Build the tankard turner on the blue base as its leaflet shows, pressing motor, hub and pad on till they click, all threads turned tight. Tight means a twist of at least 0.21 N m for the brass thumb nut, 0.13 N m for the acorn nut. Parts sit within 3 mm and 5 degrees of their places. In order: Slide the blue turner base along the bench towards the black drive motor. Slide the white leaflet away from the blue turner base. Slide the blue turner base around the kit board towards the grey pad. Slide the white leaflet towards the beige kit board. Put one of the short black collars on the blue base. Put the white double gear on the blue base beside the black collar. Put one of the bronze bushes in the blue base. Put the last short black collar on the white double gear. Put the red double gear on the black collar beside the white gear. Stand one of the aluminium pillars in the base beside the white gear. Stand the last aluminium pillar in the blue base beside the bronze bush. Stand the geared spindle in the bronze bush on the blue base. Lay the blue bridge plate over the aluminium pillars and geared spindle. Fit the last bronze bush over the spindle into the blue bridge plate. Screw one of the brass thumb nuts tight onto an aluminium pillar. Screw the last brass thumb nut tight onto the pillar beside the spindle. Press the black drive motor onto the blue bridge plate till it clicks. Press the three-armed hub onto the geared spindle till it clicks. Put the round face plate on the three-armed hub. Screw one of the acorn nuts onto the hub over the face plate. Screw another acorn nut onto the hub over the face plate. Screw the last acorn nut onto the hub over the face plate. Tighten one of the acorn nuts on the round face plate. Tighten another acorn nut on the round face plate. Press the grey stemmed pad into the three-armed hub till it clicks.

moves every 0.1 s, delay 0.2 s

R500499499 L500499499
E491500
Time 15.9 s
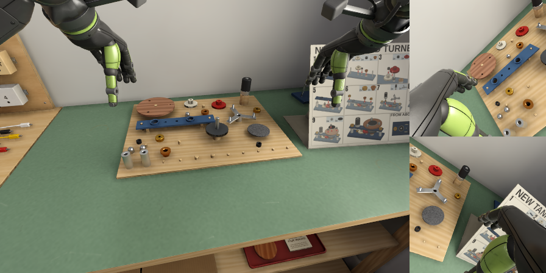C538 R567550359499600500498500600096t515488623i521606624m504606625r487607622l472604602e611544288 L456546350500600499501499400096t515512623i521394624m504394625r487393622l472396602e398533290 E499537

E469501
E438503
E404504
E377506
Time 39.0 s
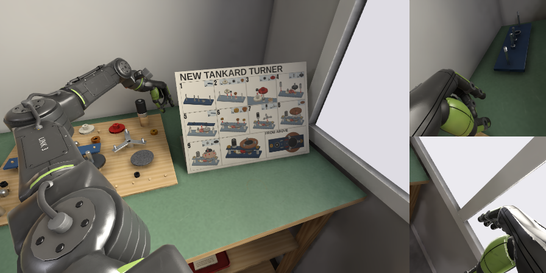C539 R608554247500600500566500575096t515488623i521606624m504606625r487607622l472604602e614546167 L461600424529596497452512413038t515491626i522413629m504462593r490460562l479460556e417559332 E552538

Lt500506498i497493497m501498497r500499501l500500501
Lt499504499m501499498r500499501
hold
Lt500501500i499499500
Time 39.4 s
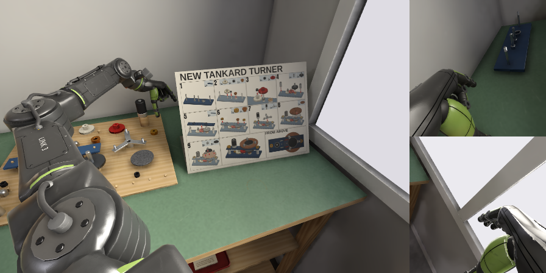C539 R608554247500600500566500575096t515488623i521606624m504606625r487607622l472604602e614546167 L461600424530596497452512413070t515510623i516395624m505456576r490460565l479461559e417559332 E552538

L503496500502502500500t500482502i499518502
L508493501505507500500i499519502m500501500
L515489503508512499500t500485501
L521485505512516499500t500490500i500511500
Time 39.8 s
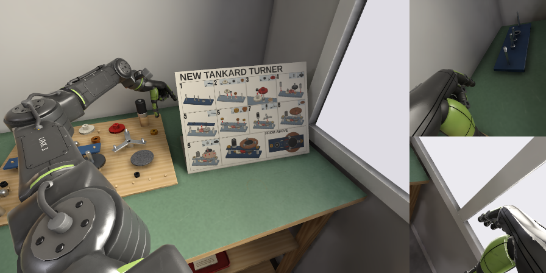C539 R608554247500600500566500575096t515488623i521606624m504606625r487607622l472604602e614546167 L462599425529596498450514414059t515504624i515404626m506456574r490460566l479461559e418559333 E552538

L527484507513517499500t500488500i500512500
L532488509510514499500t500487500i500512500
L537492511507509499500t500489500i500512500
L538496511503504500500t500491500i500511500
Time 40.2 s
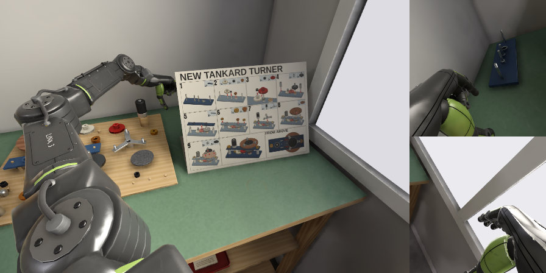C539 R608554247500600500566500575096t515488623i521606624m504606625r487607622l472604602e614546167 L472594428531595507433527431034t515488625i515421626m506457574r490460566l479461559e424558338 E552538

L538498512t500491500i500506500e527492516
L538499512t500499500e529492515
L535501511501500500500t501495498i501508498m500500499e529494513
L530505509t500497500i500503500m500499500
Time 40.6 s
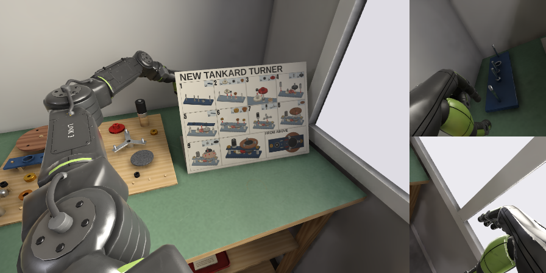C539 R608554247500600500566500575096t515488623i521606624m504606625r487607622l472604602e614546166 L488594434532594508429530437017t515476625i515431626m506457574r490460566l479461559e435556345 E552538

L522507506t501492498i501507498m500499499
L512510502t501486497i501512497m500500497r500500497l500500498
L504511500t500499500i500502500m500500501r499500500l500500501
L501510500t500495499i500505499m500500499r500500499l500500499
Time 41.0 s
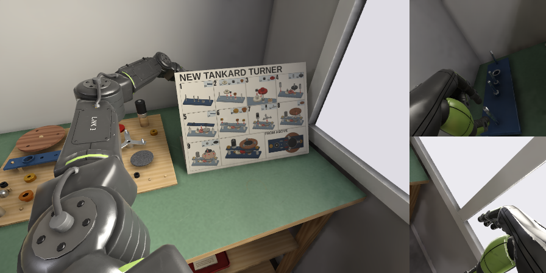C539 R608554247500600500566500575096t515488623i521606624m504606625r487607622l472604602e614546166 L500597437532594509429530437010t515471624i516437624m506456573r490460566l479461559e443555348 E552538

L501509499t499508502i498490502m500500502r500500502l500500501
L501504499i499492501
Li499491502
Li500497501
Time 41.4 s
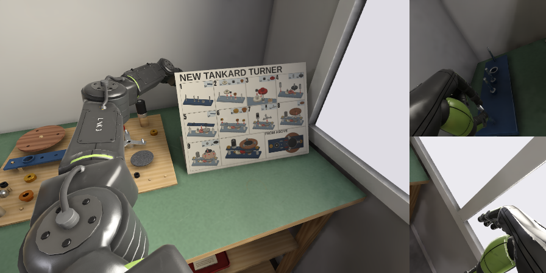C539 R608554247500600500566500575096t515488623i521606624m504606625r487607622l472604602e614546166 L501602438532594509429530437007t515469623i515438624m506456573r490460565l478461559e444557349 E552538

Li500501500
Lt500494500i500507499
Lt500495500
Li500505500
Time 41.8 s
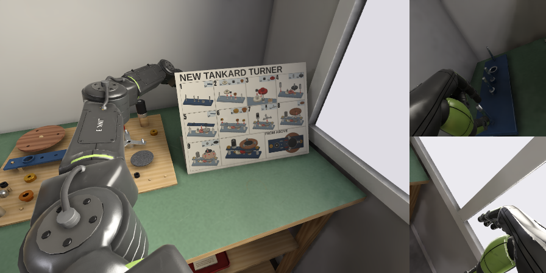C539 R608554247500600500566500575096t515488623i521606624m504606625r487607622l472604602e614546166 L501601438532594509429531437013t515473624i515433626m506457574r490460566l478461559e444557349 E552538

Lt500496500i500504500
Li500504500
Lt500496500i501505500
Lt500496500i501504500
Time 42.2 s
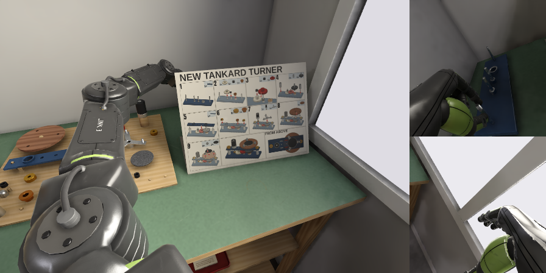C539 R608554247500600500566500575096t515488623i521606624m504606625r487607622l472604602e614546166 L501601438532594509429531437004t515467624i515439625m506457574r490460566l478461559e444557349 E552538

Lt500496500i500499500
Lt500496500i500499500
Lt500498500
Lt501490496i502513496m500500499r500500499l501500499
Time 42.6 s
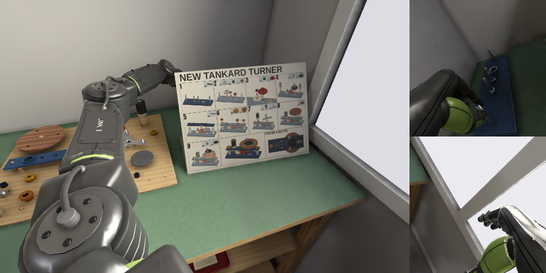C539 R608554247500600500566500575096t515488623i521606624m504606625r487607622l472604602e614546166 L501601438532594509429531437000t515463624i516441626m506457574r490460566l478461559e444557349 E552538

Lt502481492i504522491m500500497r500500497l501500497
Lt502485494i503518493
Lm500500497r500500497
Lt502484493i497508496m500500497r500500497l501500498
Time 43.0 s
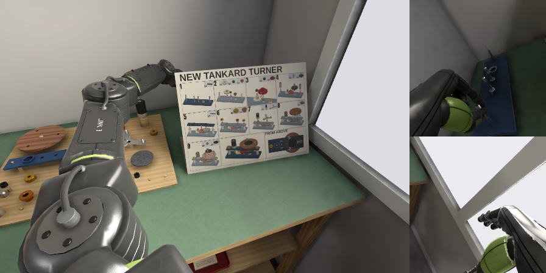C539 R608554247500600500566500575096t515488623i521606624m504606625r487607622l472604602e614546166 L501602438532594509428530437000t515459623i522454622m506456572r490460564l479461557e444557349 E552538

Lt504481492i500512494m500500497l501499498
Lt506477490i503515492m500500497r500500497l501499498
L499499500500500500500t504503502i499494504m500500505r500500505l500500504
hold
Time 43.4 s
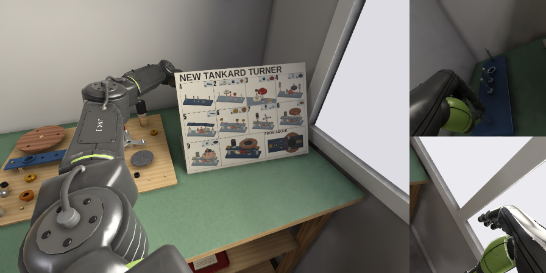C539 R608554247500600500566500575096t515488623i521606624m504606625r487607622l472604602e614546167 L501601437532594509428530437000t511459623i518454622m506456568r490460561l479460555e444557349 E552538

L499499500i499496503
Lt503490497i501504498m500500501r500499501
L499498499500500500500t503477491i503516492m500500497r500500497l500500498
L499498499t504468485i505525485
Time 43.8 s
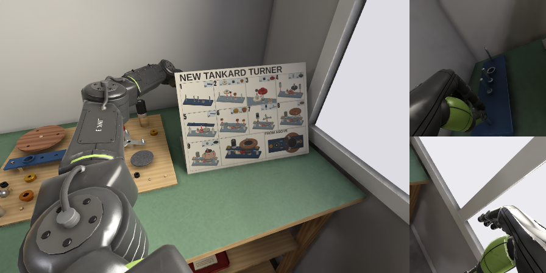C539 R608554247500600500566500575096t515488623i521606624m504606625r487607622l472604602e614546167 L502602437532594508428530437000t514462625i517450625m506457574r490460566l479461559e444557349 E552538

Li505525486m500500497l500500497
Lt505472486i505524486m500500497r500500497l501500498
Lt505474487i505522488l500500498
Lt503492496i502504498m500500499r500500499l501500500
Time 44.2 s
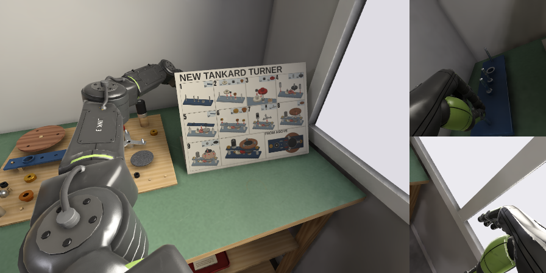C539 R608554247500600500566500575096t515488623i521606624m504606625r487607622l472604602e614546167 L502602437532594508428530438000t513459624i517451624m506457570r491460563l479461556e444557349 E552538

Lt501529504i498468505m500500503r500500502l500500502
Lt501554499i498444499m500500505
Lt500554498i498446497m500500505
Lt501533495m500500502r500500502l500500502
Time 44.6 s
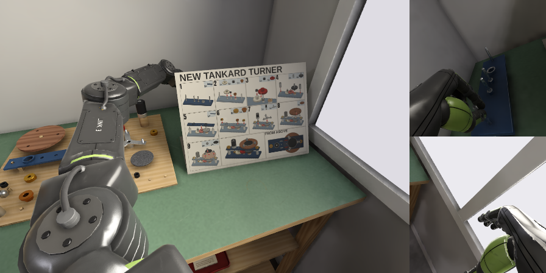C539 R608554247500600500566500575096t515488623i521606624m504606625r487607622l472604602e614546166 L501602437532594508428530437026t514481627i516423629m506457571r491460563l479461557e444557349 E552538

Lm500500501
Li500494498r499500502l500500502
Li500496499
Lt500499500
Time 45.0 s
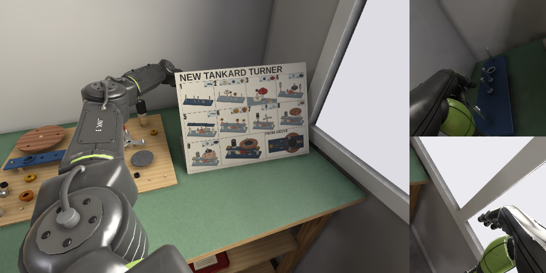C539 R608554247500600500566500575096t515488623i521606624m504606625r487607622l472604602e614546166 L502602437532594508428530437072t515513623i516396624m506457574r490460565l479461559e444557349 E552538

Lt500499500
L499491498501499500500
L497484498500498499500i499501500
L495481496499496498500
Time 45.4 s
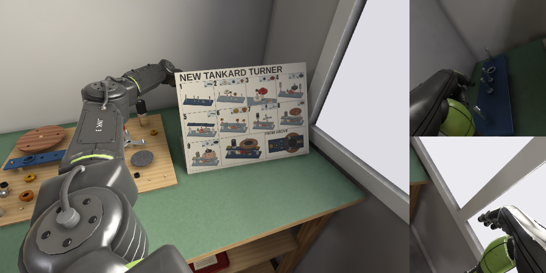C539 R608554247500600500566500575096t515488623i521606624m504606625r487607622l472604602e614546166 L501600437532594509428530437073t515512623i516393623m506457574r490460566l479461560e443556348 E552538

L494483494497492496500
L490490495493485492500
L486496496490478489500
L484501496489475488500
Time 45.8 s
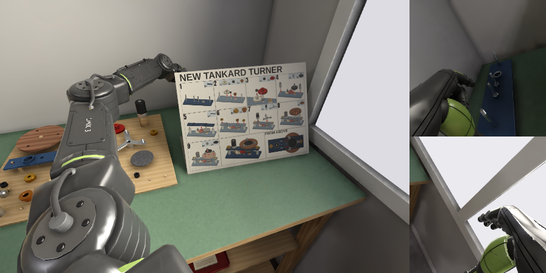C539 R608554247500600500566500575096t515488623i521606624m504606625r487607622l472604602e614546166 L499594436537592508440531427072t515513623i515395623m506457574r490460566l479461560e437555346 E552538

L485501496489475488500
L485501496489475487500
L486501495488475487500
L485501495488475487500
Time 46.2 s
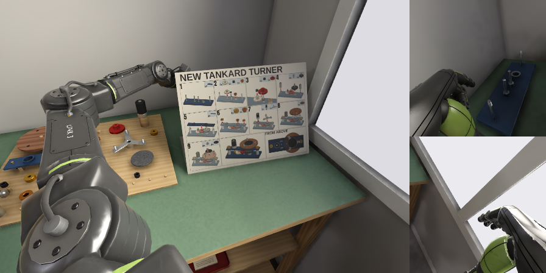C539 R608554247500600500566500575096t515488623i521606624m504606625r487607622l472604602e614546166 L492595435550586510476524406072t515513623i515395623m506457574r490460566l479461560e427557340 E552538

L486502496489475488500
L491511498490477489500
L497519500491480490500
L503525502494486492500
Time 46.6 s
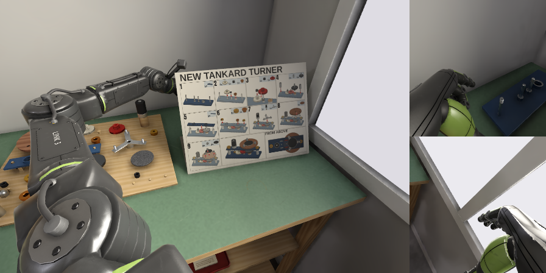C539 R608554247500600500566500575096t515488623i521606624m504606625r487607622l472604602e614546167 L487598434560578516515509402072t515513623i515395623m506457574r490460566l479461560e422559336 E552538

L507526502497491495500
L507523502498494497500
L507517502499496498500
L503509500499498499500
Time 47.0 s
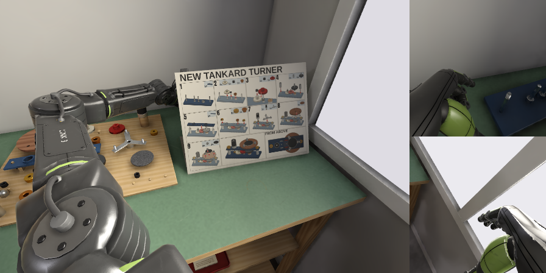C539 R608554247500600500566500575096t515488623i521606624m504606625r487607622l472604602e614546166 L490609435564574521531501405072t515513623i515395623m506457574r490460566l479461560e424559339 E552538

hold
L499498499
hold
hold
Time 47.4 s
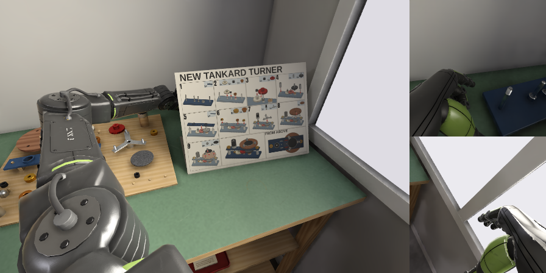C539 R608554247500600500566500575096t515488623i521606624m504606625r487607622l472604602e614546166 L490611436564574522532500405072t515513623i515395623m506457574r490460566l479461560e426559340 E552538

hold
L501498499
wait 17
L502500500
L504501500
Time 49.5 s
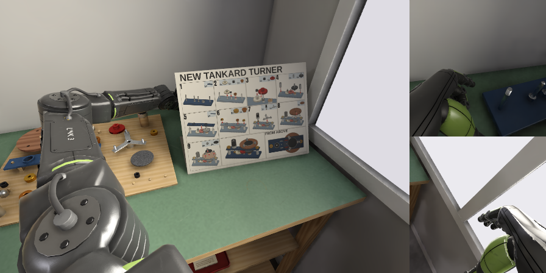C539 R608554247500600500566500575096t515488623i521606624m504606625r487607622l472604602e614546166 L491611436564574522532500405072t515513623i515395623m506457574r490460566l479461560e426559340 E552538

L505502500
L505502500
L505502500501499500500
L504501500
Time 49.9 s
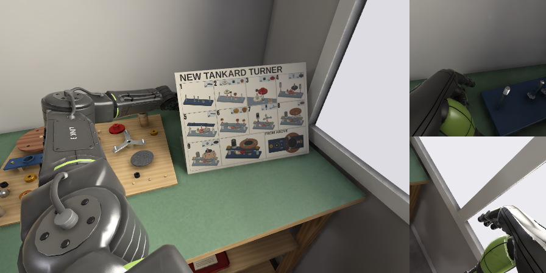C539 R608554247500600500566500575096t515488623i521606624m504606625r487607622l472604602e614546166 L492613436564574522532500405072t515513623i515395623m506457574r490460566l479461560e428559341 E552538

L505501499
L505502499
L505502500
L505501501
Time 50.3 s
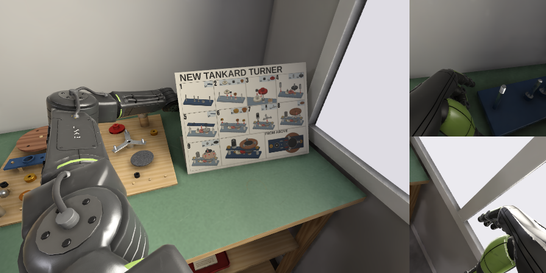C539 R608554247500600500566500575096t515488623i521606624m504606625r487607622l472604602e614546166 L494614437564573523533500406072t515513623i515395623m506457574r490460566l479461560e429559342 E552538

L505500501
L504500500
L505500500
Re500501500 L505500500e506496503
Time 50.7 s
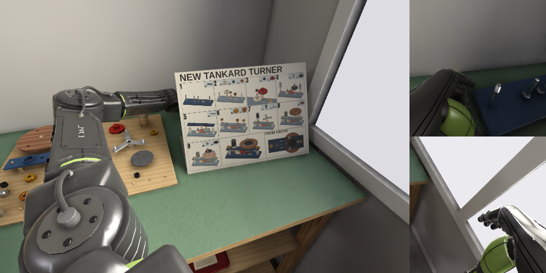C539 R608554247500600500566500575096t515488623i521606624m504606625r487607622l472604602e614546166 L496615437564573523533500406072t515513623i515395623m506457574r490460566l479461560e431559343 E552538

L505500501
L504498501
hold
L501498499
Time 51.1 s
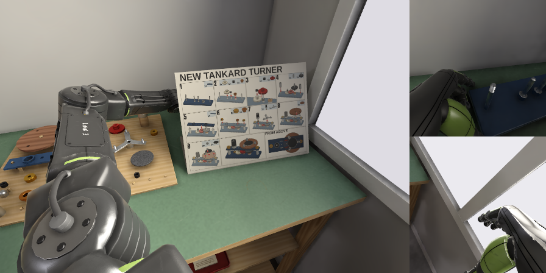C539 R608554247500600500566500575096t515488623i521606624m504606625r487607622l472604602e614546167 L499616438564574523533500406072t515513623i515395623m506457574r490460566l479461560e434558344 E552538

L500498499
hold
hold
hold
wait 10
